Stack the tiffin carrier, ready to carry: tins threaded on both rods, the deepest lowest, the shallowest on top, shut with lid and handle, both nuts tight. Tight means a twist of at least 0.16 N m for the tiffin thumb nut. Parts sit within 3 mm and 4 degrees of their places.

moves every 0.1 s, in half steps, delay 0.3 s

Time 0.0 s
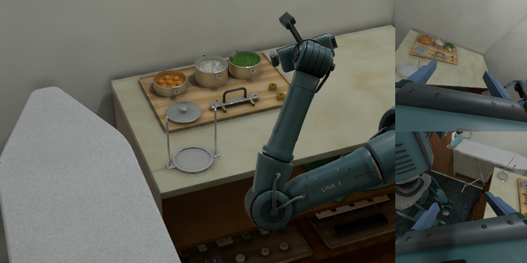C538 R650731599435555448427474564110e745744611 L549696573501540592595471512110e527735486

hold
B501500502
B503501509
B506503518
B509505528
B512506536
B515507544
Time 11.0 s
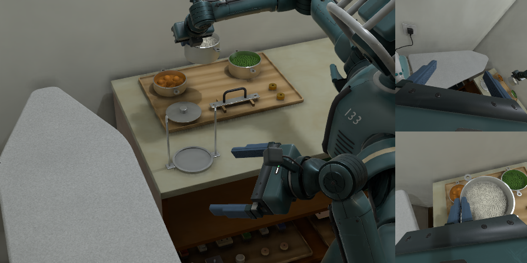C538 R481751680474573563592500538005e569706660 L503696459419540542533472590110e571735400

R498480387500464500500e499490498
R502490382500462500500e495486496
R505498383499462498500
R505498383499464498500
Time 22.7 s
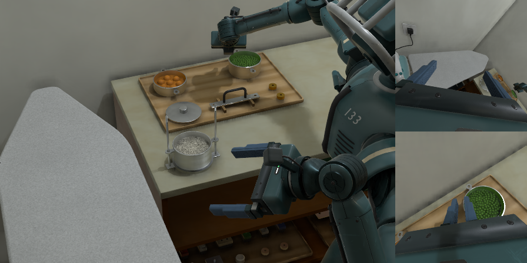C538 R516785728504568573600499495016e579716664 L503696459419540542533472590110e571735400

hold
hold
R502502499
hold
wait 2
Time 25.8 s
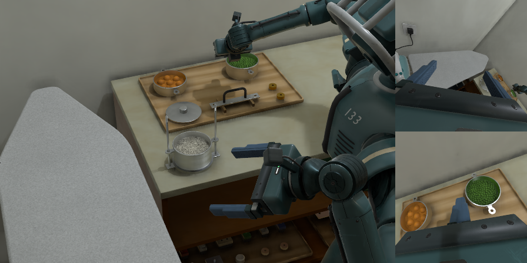C538 R513779707482568571597500525000e594717665 L503696459419540542533471590110e571735400

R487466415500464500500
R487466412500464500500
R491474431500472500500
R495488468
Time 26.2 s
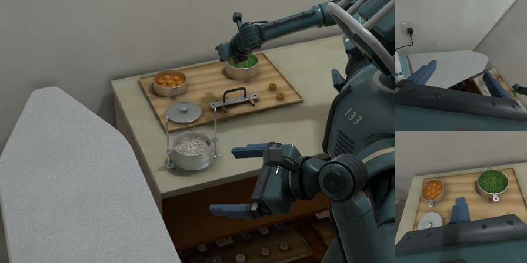C538 R510771689464568564587499550000e603718665 L503696459419540542533471590110e571735400

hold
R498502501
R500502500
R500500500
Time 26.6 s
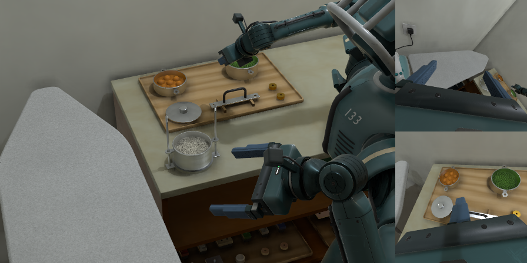C538 R508766675452568555575499566000e606718664 L503696459419540542533471590110e571735400

R501504513500506500500
R503508533500514500500
R507516554500522500500
R508522572500528500516
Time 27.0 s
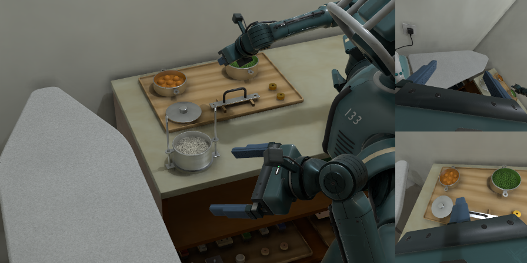C538 R508766675453568556576499565000e606718664 L503696459419540542533471590110e571735400

R509526581500534500500
R511526584500536500500
R510526583500536500500
R510526583500536500500
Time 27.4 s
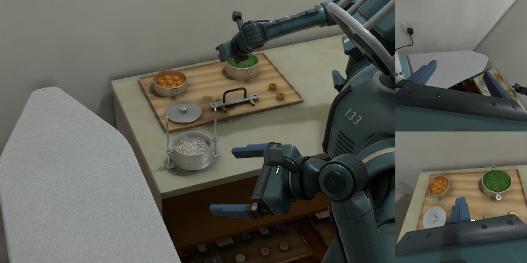C538 R509770688463568563586499551004e603718665 L503696459419540542533471590110e571735400

R512526583502536499500
R511524582503534501500
R510526580501534502500
R509526574500532500500
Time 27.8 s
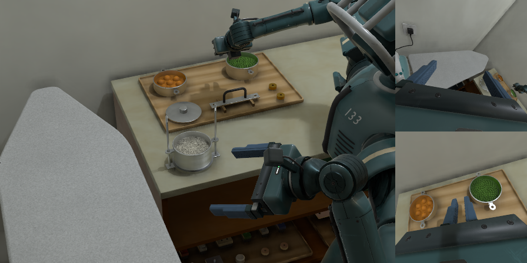C538 R511776706482568571597499525016e595717665 L503696459419540542533471590110e571735400

R507530554500524500500e449500496
R505536527500512500500
R502524511
R501512502
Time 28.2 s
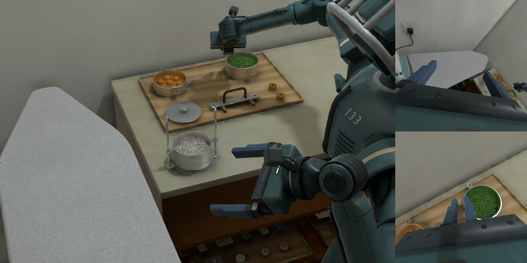C538 R514781723500568574600499501016e584717665 L503696459419540542533471590110e571735400

R499502498500500500500
hold
R500500500
hold
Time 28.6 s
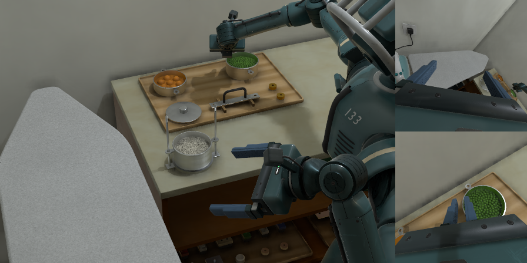C538 R514786725502568574600499498016e579718664 L503696459419540542533471590110e571735400

R500506500
R500522500
R498534501
R498536501
R500530500
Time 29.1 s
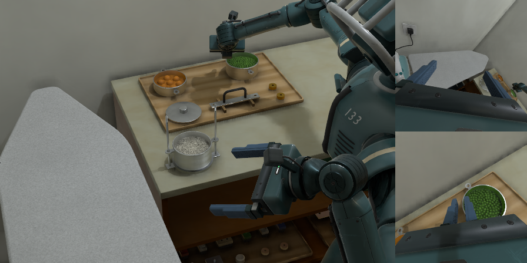C538 R514787725502568574600499498016e579718664 L503696459419540542533471590110e571735400

R500520500
R500510500
hold
R500502500
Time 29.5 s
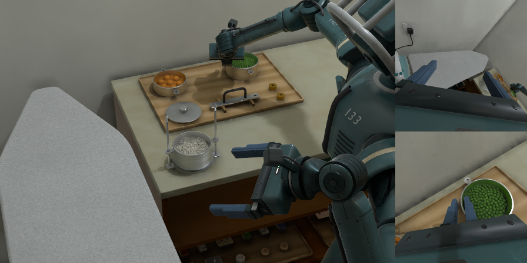C538 R514794725502567574600499498016e575720663 L503696459419540542533471590110e571735400

R500500500500500500484
hold
hold
hold
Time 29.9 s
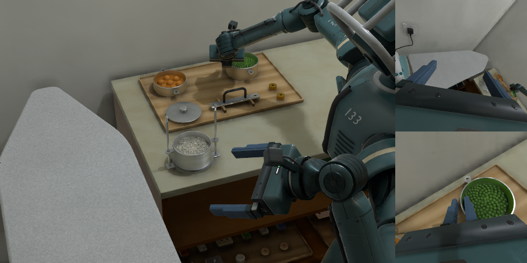C538 R514795725502568574600499498016e575720663 L503696459419540542533471590110e571735400

hold
hold
R499478498
R499456494500496500500
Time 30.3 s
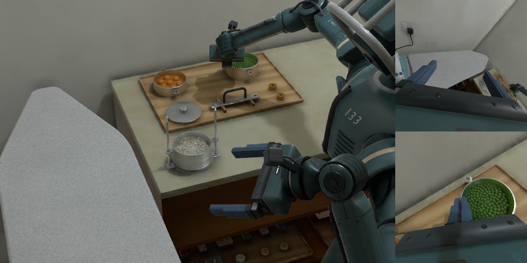C538 R514795725502568574600500498004e575720663 L503696459419540542533471590110e571735400

R498446469500486500500
R493450441499474498500
R488456426502468499500
R487462419502466499500
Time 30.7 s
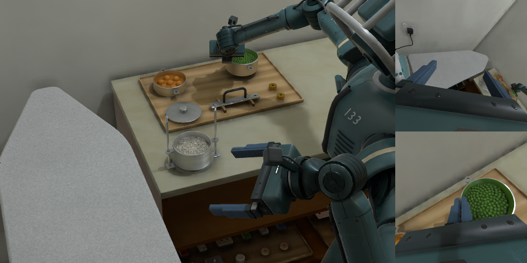C538 R514789724500568574600500500004e578719664 L503696459419540542533471590110e571735400

R489464418500466500500
R489464416499464498500
R488464417499464498500
R488464417500464500500
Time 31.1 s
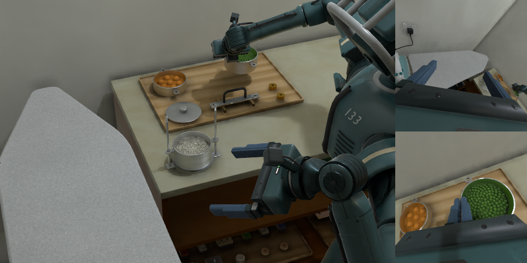C538 R511780708483568572597500524004e591717665 L503696459419540542533472590110e571735400

R488464414500464500500
R489466416500466500500
R489466416500466500500e523506496
R489464416500464500500e520510495
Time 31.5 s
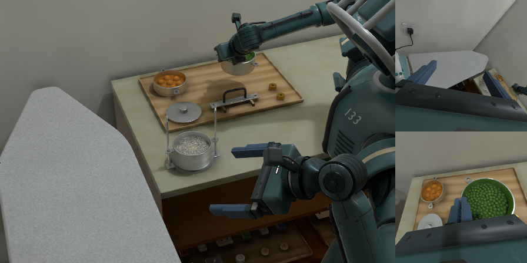C538 R509772690465568564587500549004e600717665 L503696459419540542533472590110e571735400

R489464416499464498500e516508495
R490464413500464500500
R490464413500464500500
R491466415502466499500
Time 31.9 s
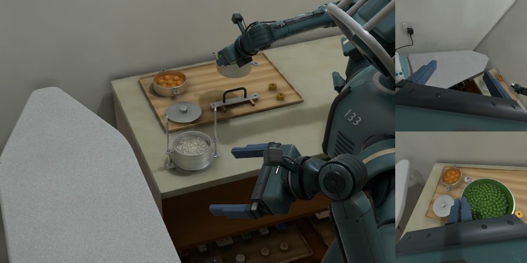C538 R507765671449568552572500570004e606718664 L503696459419540542533472590110e571735400

R491464415502466499500
R491464415500464500500
R493466418500466500500
R494468424500470500500
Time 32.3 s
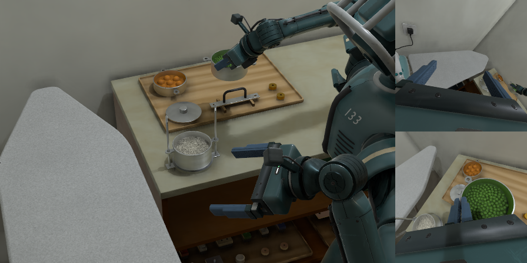C538 R505757652438569537551500586004e608718664 L503696459419540542533471590110e571735400

R495476445500478500500
R497484467500486500500
R499492482500492500500
R498496489501496502500
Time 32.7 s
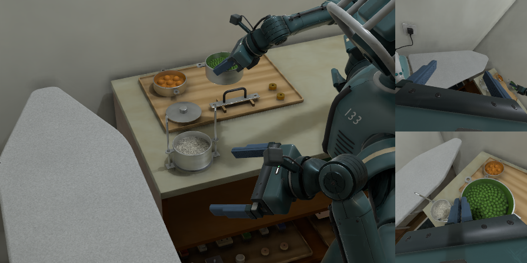C538 R503750635431569521529500596004e605717665 L503696459419540542533471590110e571735400

R500498496
R502498499
R501498502502500499500
R500498500
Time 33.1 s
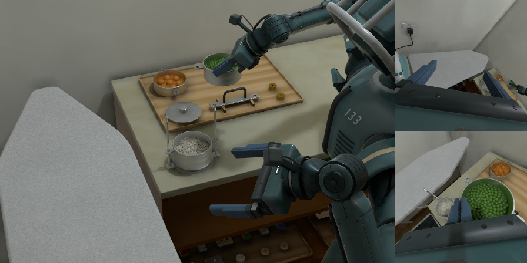C538 R503749631429569517524501597004e604717665 L503696459419540542533472590110e571735400

hold
R498498497
R490498483503496501500
R480500466503492501500
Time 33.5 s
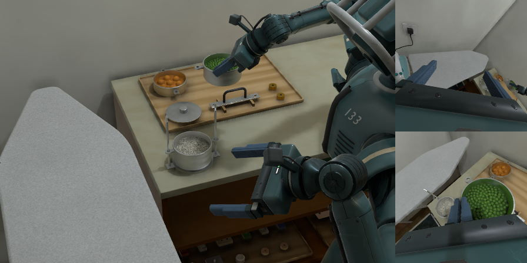C538 R503749631430569517524500597004e604717665 L503696459419540542533472590110e571735400

R469500444502488499500
R460500429502486499500
R455500420502484499500e407476492
R451500418503484501500e404474487
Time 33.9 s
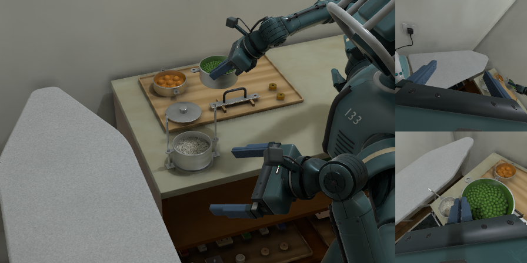C538 R500749626429569515520500598004e599716665 L503696459419540542533472590110e571735400

R451498418503484501500e404474480
R455504420502484499500e410480474
R468520442500488500500
R483540468501494502500
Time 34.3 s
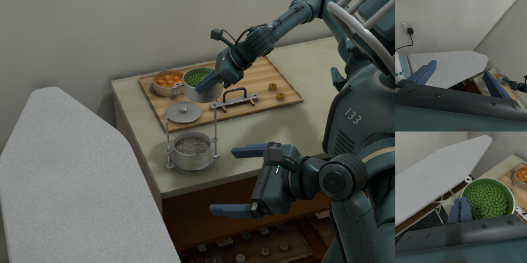C538 R490749609428569507508498600004e580711664 L503696459419540542533472590110e571735400

R496542489
R501534497
R500518500
hold
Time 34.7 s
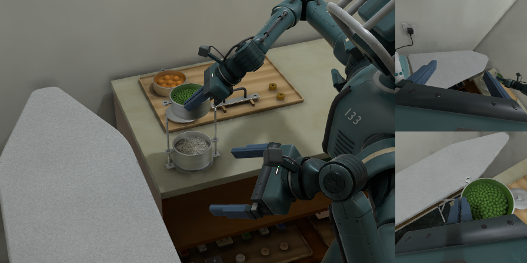C538 R483755598427569502501498600004e565710660 L503696459419540542533472590110e571735400

hold
R503498501
hold
R502502496
R502504492500498500500
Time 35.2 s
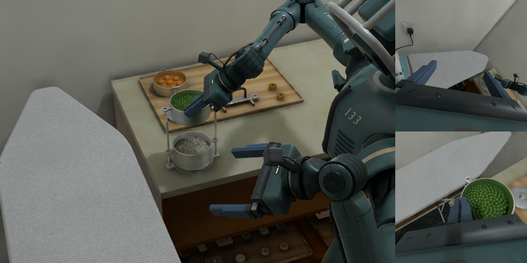C538 R483759598427569502501498600004e564712659 L503696459419540542533472590110e571735400

R503504489
R503504489
R502506492
R501508497
